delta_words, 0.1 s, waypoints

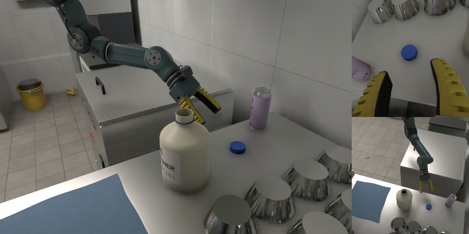R 87 353 620, 64 63 -45, -66 14 -74, 62. Base. Camera 439, -2 49 87, 100 3 0

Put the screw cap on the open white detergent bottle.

R right 56 down 31 near 34 tipnear 5 ccw 1 tipleft 3 close 1 B500499500
